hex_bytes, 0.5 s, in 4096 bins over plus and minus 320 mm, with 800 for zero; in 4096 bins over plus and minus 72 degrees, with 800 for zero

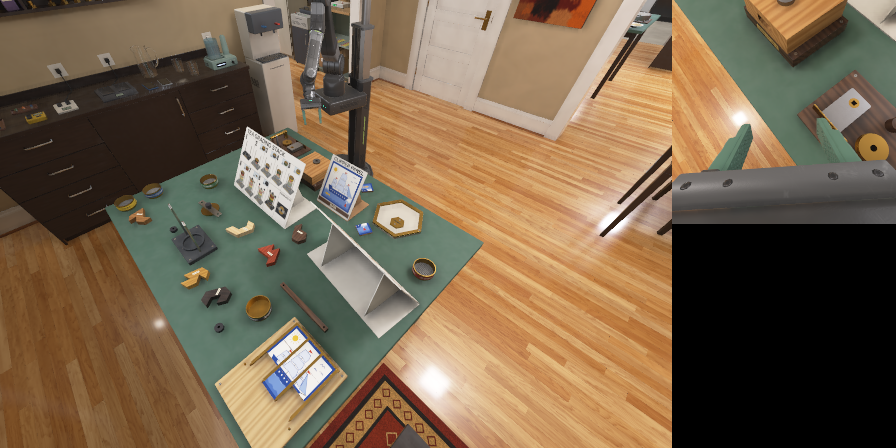R -137 762 1481, 10 81 -57, -98 0 -18, 74. Base. Camera 1728, -1 73 68, 100 1 0

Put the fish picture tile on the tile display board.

8007FD7FF800800800536674BAA746
